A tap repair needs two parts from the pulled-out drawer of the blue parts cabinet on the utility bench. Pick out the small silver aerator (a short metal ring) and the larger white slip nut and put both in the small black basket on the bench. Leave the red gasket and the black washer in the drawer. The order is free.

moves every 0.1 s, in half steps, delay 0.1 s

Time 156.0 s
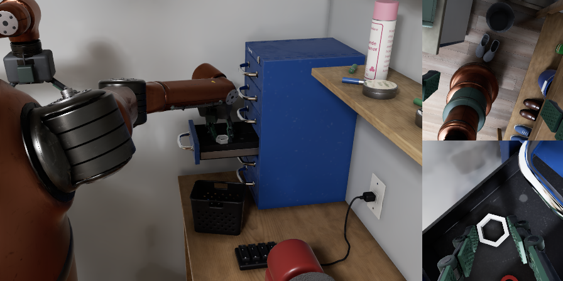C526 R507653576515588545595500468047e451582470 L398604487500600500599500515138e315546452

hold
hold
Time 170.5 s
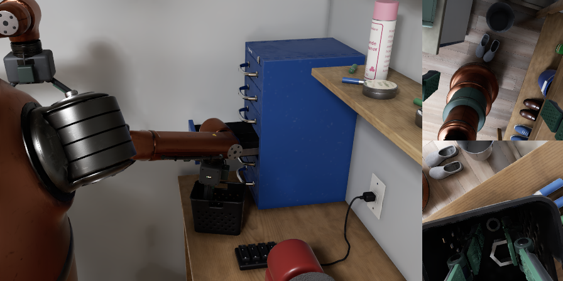C526 R494691526488599505515497599030e441603460 L398604487500600500599500515138e315546452

R518370480
R516368472
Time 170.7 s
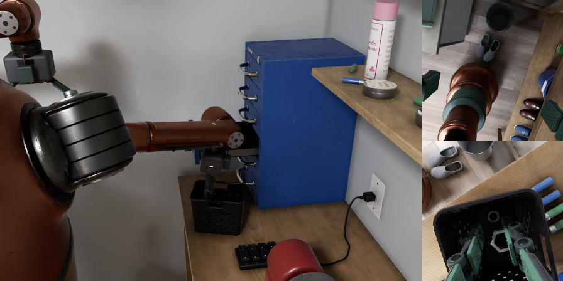C526 R496681525488599505515496599030e439600462 L398604487500600500599500515138e315546452

R516368468e468442514
R514370464
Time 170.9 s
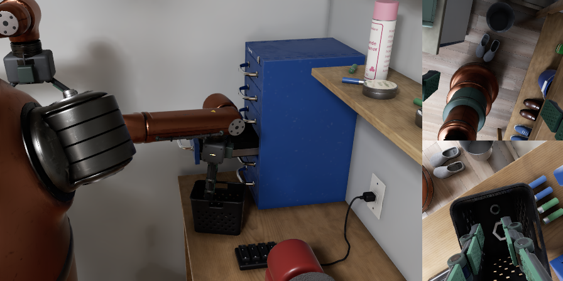C526 R497671523488599505515496599030e436596463 L398604487500600500599500515138e316546452

R516374464498500500540
R514386470498500500540
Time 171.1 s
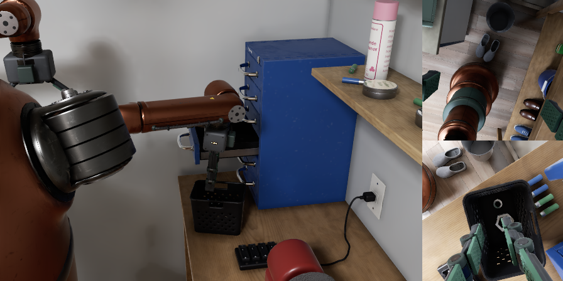C526 R498661520488599506515496599030e434591464 L398604487500600500599500515138e316546452

R512404478498500500540
R508436486498500500540
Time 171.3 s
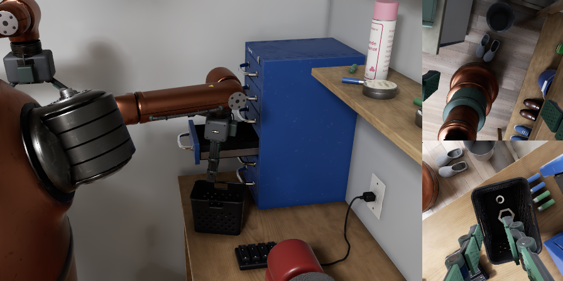C526 R499650517489599506515496599042e432586465 L398604487500600500599500515138e316546452

R504466492498500502540
R502488496498500500540
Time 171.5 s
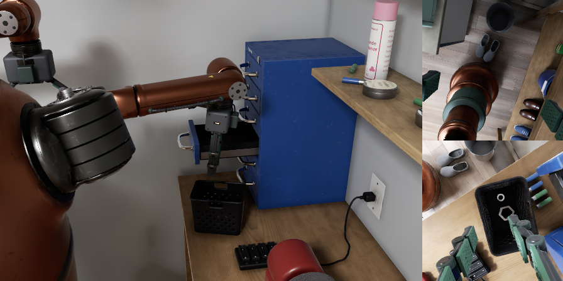C526 R500646517489599505515496599054e431585465 L398604487500600500599500515138e316546452

R500496500498500500540
R500500500500500500540
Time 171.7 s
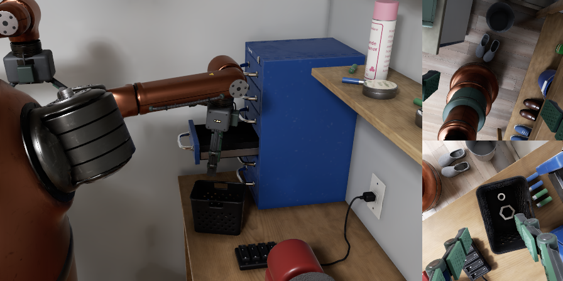C526 R500646516488599505515497599077e432584466 L398604487500600500599500515138e315546452

R500500500500500500540
R500500498500500500540
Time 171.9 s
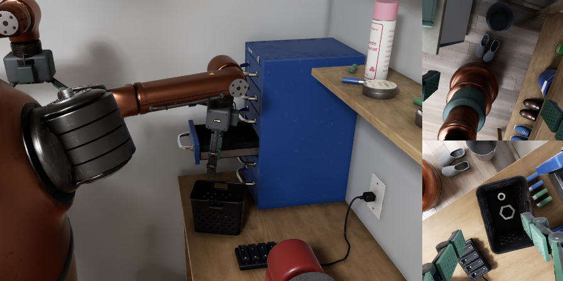C526 R500646516488599505515497599090e432584466 L398604487500600500599500515138e315546452

R500500498500500500540
R500500500500500500534
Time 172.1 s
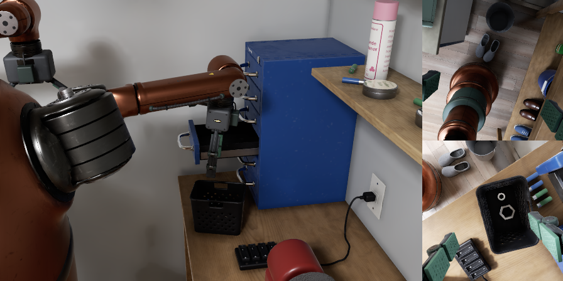C526 R500646516488599505515497599112e432584466 L398604487500600500599500515138e315546452

hold
hold
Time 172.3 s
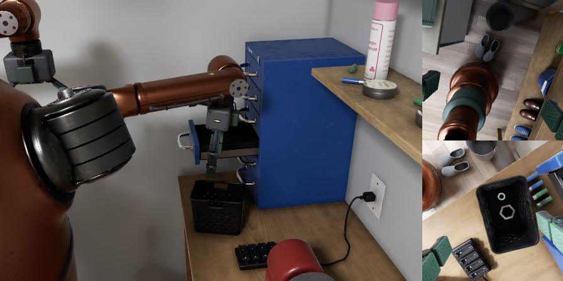C526 R500646516488599505515497599130e432584466 L398604487500600500599500515138e315546452

hold
hold
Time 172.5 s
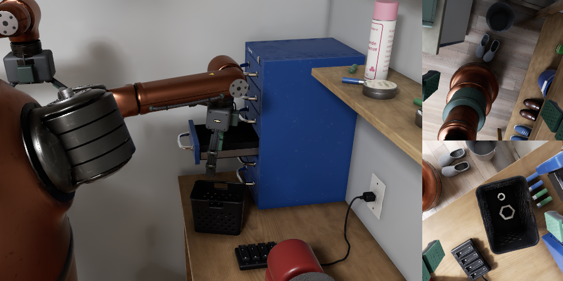C526 R500646517488599505515497599138e432584466 L398604487500600500599500515138e315546452

hold
hold
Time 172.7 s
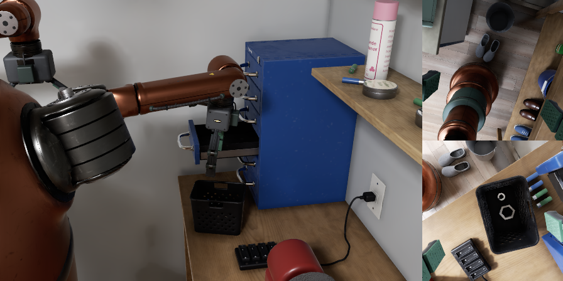C526 R500646517488599505515497599137e432584466 L398604487500600500599500515138e315546452

hold
hold
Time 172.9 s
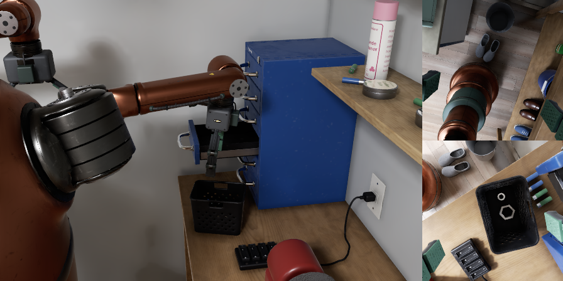C526 R500646517488599505515497599138e432584466 L398604487500600500599500515138e315546452

hold
hold
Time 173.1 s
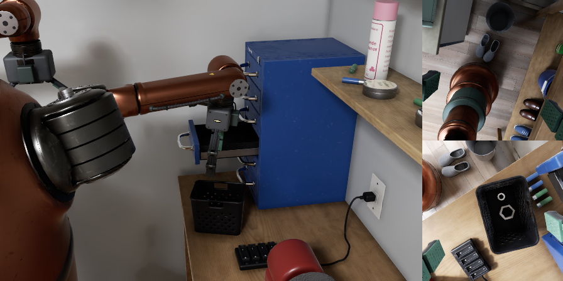C526 R500646517488599505515497599138e432584466 L398604487500600500599500515138e315546452

hold
hold
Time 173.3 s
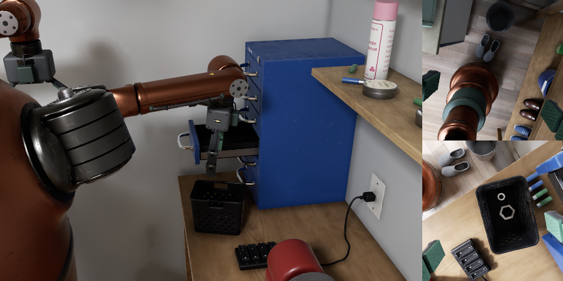C526 R500646517488599505515497599138e432584466 L398604487500600500599500515138e315546452

done
